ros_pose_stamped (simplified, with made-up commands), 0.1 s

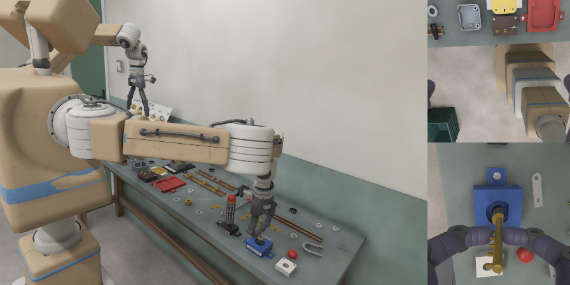R 438 -441 66, 16 0 -99, 99 -1 16, 7, tips 0 -14 130, 0 9 131. L 400 204 327, 0 0 -100, 0 -100 0, 126, tips 0 75 146, 0 -74 147. Base. Camera -167 -772 569, 70 64 -32, 69 -72 7
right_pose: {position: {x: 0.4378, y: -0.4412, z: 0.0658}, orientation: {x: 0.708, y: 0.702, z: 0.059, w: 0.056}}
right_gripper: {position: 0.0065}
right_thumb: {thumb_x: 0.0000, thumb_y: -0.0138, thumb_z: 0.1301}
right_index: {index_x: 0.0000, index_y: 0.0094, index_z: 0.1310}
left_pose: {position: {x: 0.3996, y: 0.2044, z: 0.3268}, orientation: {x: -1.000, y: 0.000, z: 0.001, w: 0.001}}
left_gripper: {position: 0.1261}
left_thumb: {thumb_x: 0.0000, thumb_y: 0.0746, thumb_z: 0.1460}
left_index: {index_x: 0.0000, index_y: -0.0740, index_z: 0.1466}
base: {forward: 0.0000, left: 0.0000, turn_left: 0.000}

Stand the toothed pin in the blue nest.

right_pose: {position: {x: 0.4392, y: -0.4399, z: 0.0608}, orientation: {x: 0.709, y: 0.700, z: 0.058, w: 0.053}}
right_gripper: {position: 0.0000}
right_thumb: {thumb_x: 0.0000, thumb_y: -0.0110, thumb_z: 0.1288}
right_index: {index_x: 0.0000, index_y: 0.0048, index_z: 0.1287}
left_pose: {position: {x: 0.4001, y: 0.2045, z: 0.3266}, orientation: {x: -1.000, y: 0.000, z: 0.001, w: 0.000}}
